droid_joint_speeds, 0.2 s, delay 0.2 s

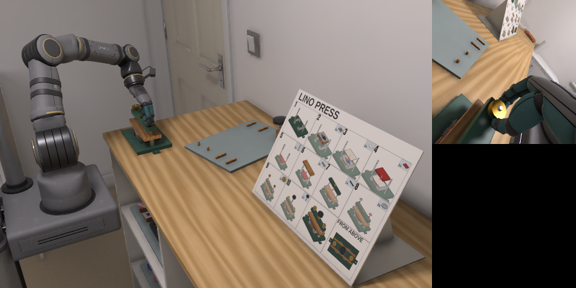R joints 91 -32 125 95 -5 88 124, 362 199 1049, 0 -1 -100, 0 -100 1, 23, tips 8 22 104, 17 59 106, 6 56 105. Torso joints 592. Base. Camera -3 -1245 1652, 34 83 -43, 91 -41 -7

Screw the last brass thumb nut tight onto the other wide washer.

[-0.01, 0.01, -0.01, 0.01, 0.00, 0.00, 0.00, 0.47, 0.012, -0.049, 0.000, 0.007, 0.055, -0.004, -0.001, 0.059, -0.004, 0.000, 0.000, 0.000, 0.00]
